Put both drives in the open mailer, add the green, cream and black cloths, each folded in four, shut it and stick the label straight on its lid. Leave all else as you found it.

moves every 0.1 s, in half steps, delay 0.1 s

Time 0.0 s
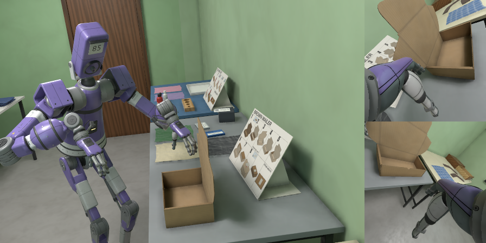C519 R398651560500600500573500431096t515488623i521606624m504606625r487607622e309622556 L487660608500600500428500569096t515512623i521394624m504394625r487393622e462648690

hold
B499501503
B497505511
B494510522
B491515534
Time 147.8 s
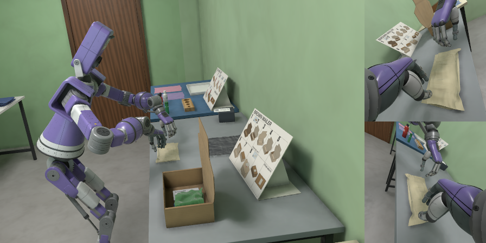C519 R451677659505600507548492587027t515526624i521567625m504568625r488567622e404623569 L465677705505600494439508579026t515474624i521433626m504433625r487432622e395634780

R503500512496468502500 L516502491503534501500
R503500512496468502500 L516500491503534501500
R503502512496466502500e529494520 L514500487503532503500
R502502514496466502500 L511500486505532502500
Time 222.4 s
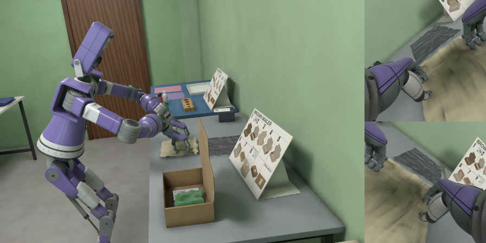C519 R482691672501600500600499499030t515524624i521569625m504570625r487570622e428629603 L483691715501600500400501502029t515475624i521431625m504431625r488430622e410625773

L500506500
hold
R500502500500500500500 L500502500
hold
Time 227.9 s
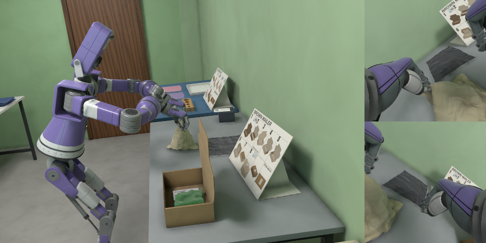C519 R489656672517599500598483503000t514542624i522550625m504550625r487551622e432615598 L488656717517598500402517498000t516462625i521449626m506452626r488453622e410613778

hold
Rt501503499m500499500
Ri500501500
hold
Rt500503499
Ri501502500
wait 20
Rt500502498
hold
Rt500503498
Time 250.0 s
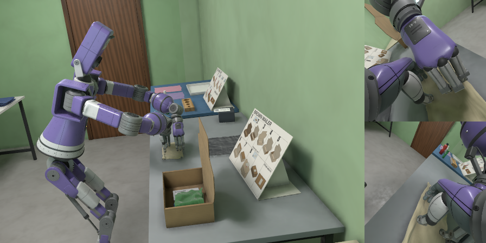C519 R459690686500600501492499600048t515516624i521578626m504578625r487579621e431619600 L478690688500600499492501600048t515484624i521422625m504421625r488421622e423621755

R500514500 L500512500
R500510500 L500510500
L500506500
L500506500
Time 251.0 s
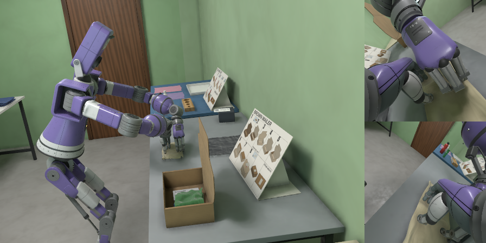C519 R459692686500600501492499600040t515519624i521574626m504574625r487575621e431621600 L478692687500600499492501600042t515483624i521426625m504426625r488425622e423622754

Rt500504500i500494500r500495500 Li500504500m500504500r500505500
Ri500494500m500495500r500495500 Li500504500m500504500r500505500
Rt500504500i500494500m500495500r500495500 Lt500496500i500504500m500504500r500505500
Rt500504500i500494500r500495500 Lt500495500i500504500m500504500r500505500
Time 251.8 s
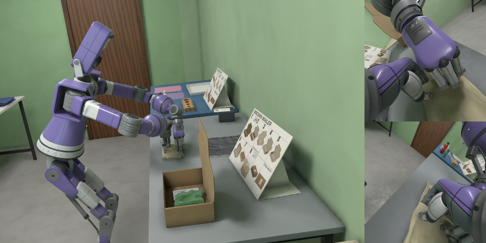C519 R459692686500600501492499600022t515526624i521562626m504563625r487563621e431621600 L478692687500600499492501600027t515477624i521435625m504435625r488437622e423622754

Rt500505500i500493499m500495500r500495500 Lt500494500i500505500m500504500r500505500
Rt500506500i500492499m500495500r500495500 Lt500494500i500505500m500505500r500505500
Rt500506500i500493499m500495500r500495500 Lt500494500i500505500m500505500r500506500
Rt500506500i500494500m500495500r500495500 Lt500494500i500505500m500504500r500506500
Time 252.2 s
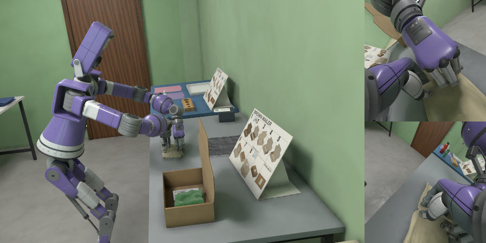C519 R459692686500600501492499600009t515531625i521553626m504557625r487556622e431621600 L478692687500600499492501600015t515472625i521441626m504441625r488444622e423622754

Rt500507499i500494499m500495500r500495500 Lt500494500i500505500m500505500r500506500
Rt500508499i500494499m500495500r500495500 Lt500493500i500506500m500504500r500506500
Rt500508500m500495500r500495500 Lt500493500i500506500m500504501r500505500
Rt501503500m500494500r500495500 Lt500493499i500507499m500505500
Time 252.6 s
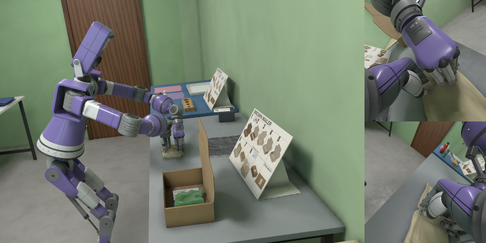C519 R459692686500600501492499600002t514534625i521549625m504552626r487551622e431621600 L478692687500600499492501600005t515466625i521446626m504446625r488451622e423622754

Rt501506498m500498499 Lt500492499i500507498m500505500
Rt502519494i499491496m501494497 Lt501496499m500506500
Rt504531488i498485493m501491495 Lt501495499i500503499m500502500
Rt505538483i497481490m501489494 Lt502483494i499510496m500504497
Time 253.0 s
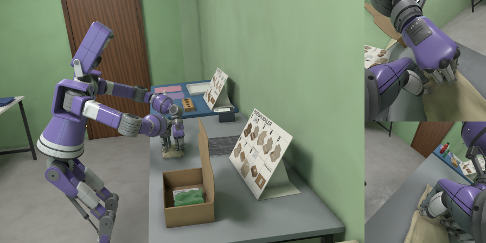C519 R459692686500600501492499600000t514534625i521548625m504551626r487548622e431621600 L478691687500600499492501600002t514467626i522449626m504449626r488453622e423622754

Lt503471489i498516494m500506496
Ri497480490 Lt504463483i497521490m501509494
Rm503490495 Lt505465484m501510495
hold
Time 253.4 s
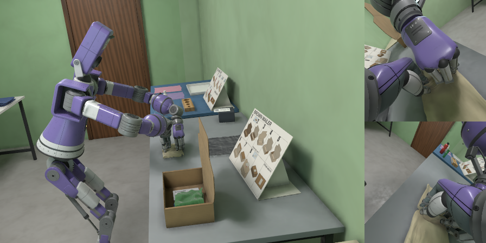C519 R459692686500600501492499600000t514536625i522549625m502550626r487548622e431621600 L478692687500600499492501600001t514464625i522449626m505448625r488453622e423622754

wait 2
R499506498
Rm501489494
R499502498 L501504502
R499498498 L501500502
R499490498 L501492502
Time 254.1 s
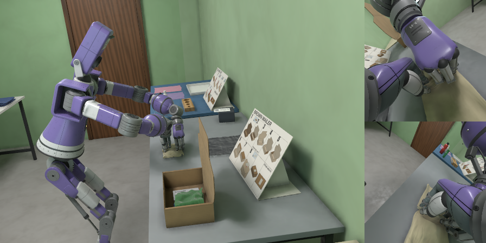C519 R459692686500600501492499600000t514537625i522549625m503550626r487547622e431620600 L478692687500600499492501600001t514464625i522449626m504448625r488453622e423622754

R499482498e505484496 L501482502
R500474500 L501474502
R498472501 L500470500
R498468501 L502468499
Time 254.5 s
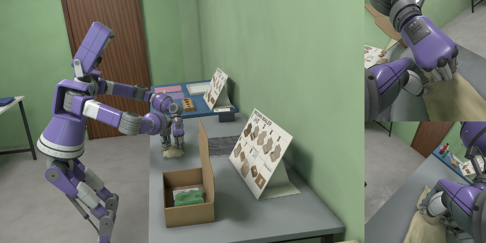C519 R459688686500600501492499600000t514537625i522549625m503550626r487548622e431618599 L478689687500600499492501600000t514464625i522449626m504448626r488453622e423621755

R499468498 L500468500
R500470500 L501470502
R500474500 L501474502
R498480501 L500480500
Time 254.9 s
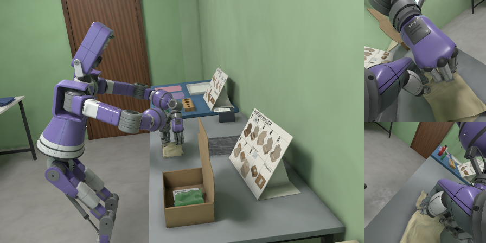C519 R459682686500600501492499600000t514537625i522549625m503550626r487548622e432615598 L478682687500600499492501600000t514464625i522449626m504448626r488453622e423618757

R498486501 L500486500
R500492500
L503496501
hold
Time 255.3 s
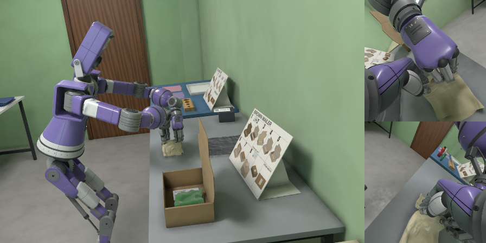C519 R459679686500600501492499600000t514537625i522549625m503550626r487548622e432613598 L478679687500600499492501600000t514464625i522449626m504448626r488453622e424616758

hold
L500500500
hold
R499494498 L500494500
R499484498 L500484500e502484505
R500472500501500497500 L500472500501500497500
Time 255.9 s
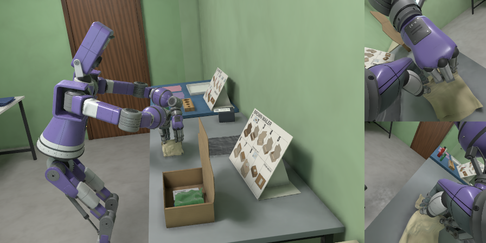C519 R459678686500600501492499600000t514537625i522549625m503550626r487548622e432613597 L478678687500600499492501600000t514464625i522449626m504448626r488453622e424615758

R498464501e503474492 L500464500
R498454501501500497500 L500454500500500496500
R498450501501500497500 L501448502
R500446500500500496500 L501446502500500496500
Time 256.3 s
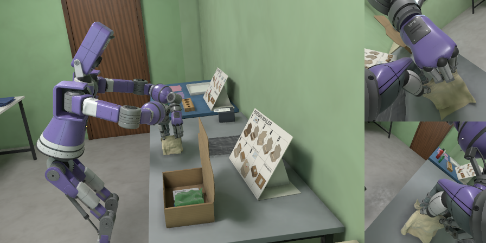C519 R459670686502600502492499600000t514537625i522549625m503550626r487548622e432608595 L478670687503600499492501600000t514464625i522449626m504448626r488453622e424610761

R499446498 L502446499
R499448498498500496500 L502446499500500496500
R500448500500500496500 L502448499
R500448496500500496500 L501446497500500496500e502468505
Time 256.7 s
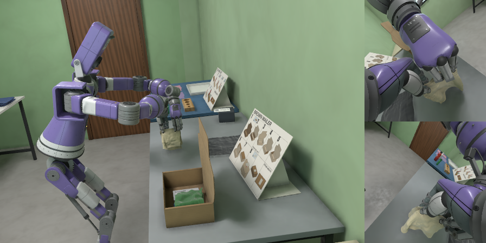C519 R459659686505600501492499600000t514537625i522549625m503550626r487548622e432602594 L478659687505600499492501600000t514464625i522449626m504448626r488453622e424605763

R500448491500500496500e496468486 L500448491500500496500e503466501
R502450484500500496500 L502448486500500496500
R502452479500500496500 L504450480500502496500
R502454475500500496500 L505452476502500495500
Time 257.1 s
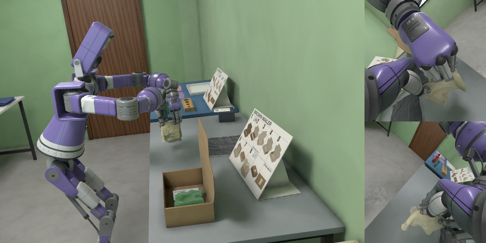C519 R459649684508600502491499600000t514537625i522549625m503550626r487548622e432598592 L479649686508600499492501600000t514464625i522449626m504448626r488453622e424600763

R503452472502500495500 L505452472501500493500
R503456472502500495500 L504456470
R502464475500500496500 L504464474500500496500
R502472479 L504470480
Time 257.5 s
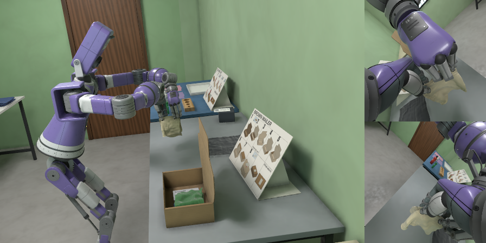C519 R460640679512599503491498600000t514537625i522549625m503550626r487548622e429594587 L479640680512599500492501600000t514464625i522449626m504448626r488453622e426595760

R502478484499500498500 L502478486
R500490491 L501490493499500498500
hold
hold
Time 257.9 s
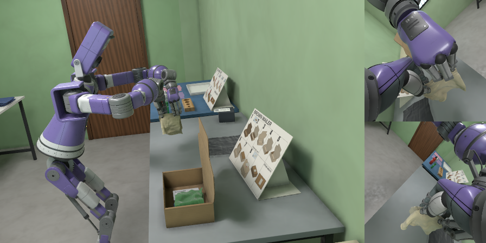C519 R460635676514599502491499600000t514537625i522549625m503550626r487548622e427592584 L480635677513599500492501600000t514464625i522449626m504448626r488453622e427593758

hold
hold
hold
hold
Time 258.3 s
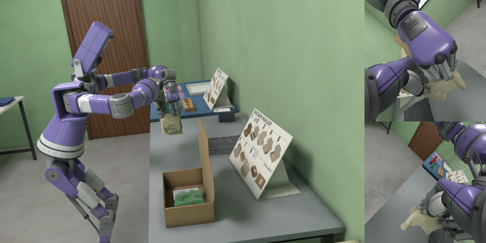C519 R460635676514599502491499600000t514537625i522549625m503550626r487548622e427592584 L480635677514599500492501600000t514464625i522449626m504448626r488453622e427593758

hold
hold
hold
hold
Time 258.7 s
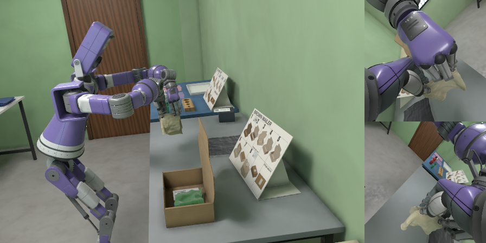C519 R460635676514599502491499600000t514537625i522549625m503550626r487548622e427592584 L480635677514599500492501600000t514464625i522449626m504448626r488453622e427593758

hold
hold
B500499500
B500498500
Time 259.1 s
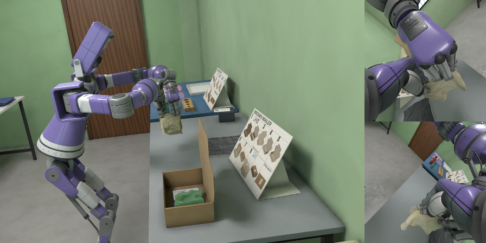C519 R460635676514599502491499600000t514537625i522549625m503550626r487548622e427592584 L480635677514599500492501600000t514464625i522449626m504448626r488453622e427593758

B500495500
B500492500
B500489500
B500487500
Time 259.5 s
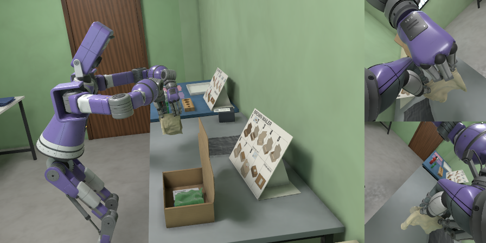C519 R461635674514599502491499600000t514537625i522549625m503550626r487548622e427592583 L480635676514599500492501600000t514464625i522449626m504448626r488453622e427593756

B500485500
B500482500
B501479501
B501477501
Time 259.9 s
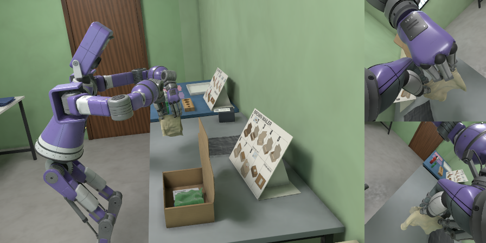C519 R461635668514599502491499600000t514537625i522549625m503550626r487548622e428592576 L480635669514599500492501600000t514464625i522449626m504448626r488453622e428593750

B500475500
B500473500
L500500500 B500471500
B501469501
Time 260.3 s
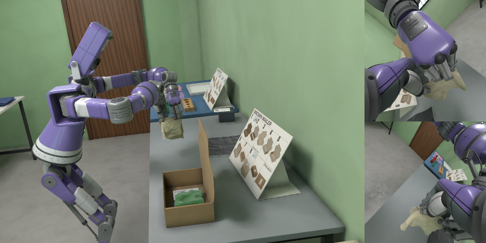C519 R462635656514599502491499600000t514537625i522549625m503550626r487548622e429592563 L481635658514599500492501600000t514464625i522449626m504448626r488453622e429593737

B501467500
B500465500
B500464500
B500462501
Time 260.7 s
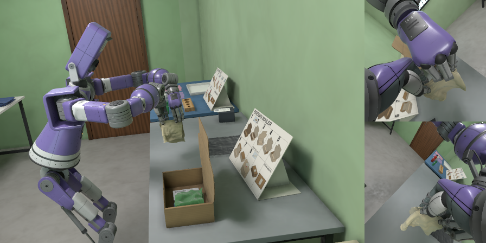C519 R463635643514599502491499600000t514537625i522549625m503550626r487548622e430592549 L483635644514599500492501600000t514464625i522449626m504448626r488453622e430593723

B501462501
B501460501
B501460500
B500459500
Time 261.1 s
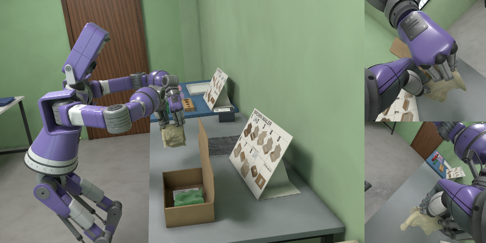C519 R465635629514599502491499600000t514537625i522549625m503550626r487548622e432592538 L484635630514599500491501600000t514464625i522449626m504448626r488453622e431593711

B500457500
B500458501
B501458501
B501457501
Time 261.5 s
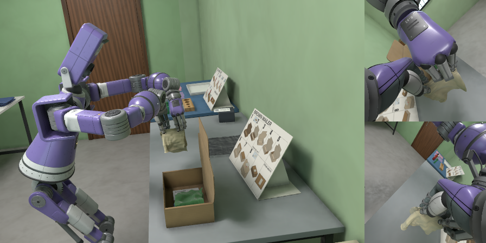C519 R466635610514599502491499600000t514537625i522549625m503550626r487548622e434592516 L486635611514599500491501600000t514464625i522449626m504448626r488453622e433593690

B501457500
B500458500
B500459501
B501459501
